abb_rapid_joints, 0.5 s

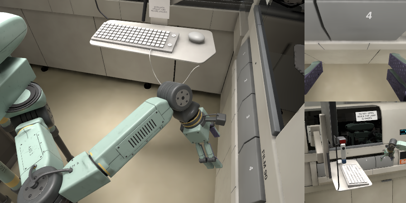R joints 53 103 -74 101 -103 83 56, 844 -17 983, 57 -5 -82, -9 -100 0, 100. Torso joints 585. Camera 718 -386 1568, -13 67 -73, 99 17 -2
MoveAbsJ [53.0,103.2,-73.8,101.3,-102.7,83.2,55.8], vmax, fine, tool0;
g_MoveTo 100.0;
Set_torso [584.6];

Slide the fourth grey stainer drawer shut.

Stop;
